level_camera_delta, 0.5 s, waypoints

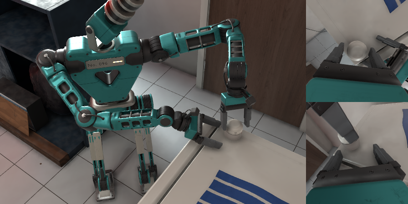R 202 947 815, 92 37 -12, -13 0 -99, 94. L 263 904 823, 4 95 -31, -99 -1 -16, 76. Camera 966, -3 69 73, 100 4 0

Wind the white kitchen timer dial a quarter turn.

R500500500 L500500500500500500474
